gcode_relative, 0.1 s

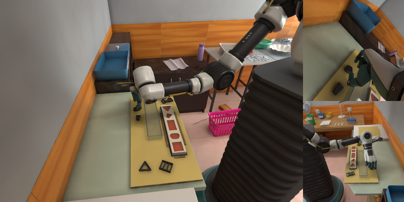R 512 -397 891, 0 0 -100, -11 -99 0, 23, tips 16 20 108, 17 71 107, 6 44 74, -10 40 66, -21 39 59. Base. Camera 714 219 1371, -34 -74 -58, -90 43 -2

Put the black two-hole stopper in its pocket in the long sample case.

G91 G1 X0.0 Y0.0 Z0.0 A0.0 B0.0 C0.0 S23.9
M100 (thumb) 0.7 2.9 -0.6
